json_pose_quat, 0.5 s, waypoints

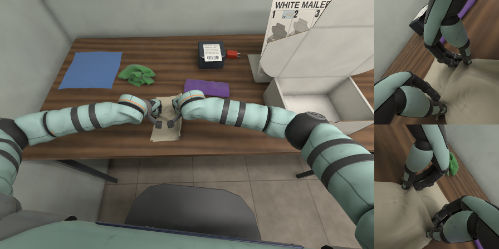R 467 79 13, -1 0 -100, 86 50 -1, 1, tips 13 39 104, 18 57 105, 4 50 105. L 451 166 13, -1 1 -100, -98 18 1, 0, tips 13 -40 104, 15 -52 104, 1 -44 104. Base. Head 6 54. Camera 128 8 565, 47 6 -88, 10 -100 -1
{"right": {"position": [0.467, 0.079, 0.013], "rotation": [0.001, -0.499, -0.867, 0.003], "gripper": 0.001, "thumb": [0.013, 0.039, 0.104], "index": [0.018, 0.057, 0.105], "middle": [0.004, 0.050, 0.105]}, "left": {"position": [0.451, 0.166, 0.013], "rotation": [0.002, 0.642, -0.767, -0.006], "gripper": 0.000, "thumb": [0.013, -0.040, 0.104], "index": [0.015, -0.052, 0.104], "middle": [0.001, -0.044, 0.104]}, "base": [0.000, 0.000, 0.000], "head": [0.098, 0.949]}

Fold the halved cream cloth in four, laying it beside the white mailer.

{"right": {"position": [0.467, 0.079, 0.010], "rotation": [0.001, -0.501, -0.865, -0.001], "gripper": 0.000, "thumb": [0.017, 0.073, 0.084], "index": [0.017, 0.033, 0.096], "middle": [0.004, 0.037, 0.099]}, "left": {"position": [0.451, 0.167, 0.010], "rotation": [0.002, 0.643, -0.766, -0.007], "gripper": 0.001, "thumb": [0.018, -0.074, 0.083], "index": [0.017, -0.031, 0.095], "middle": [0.005, -0.033, 0.098]}}
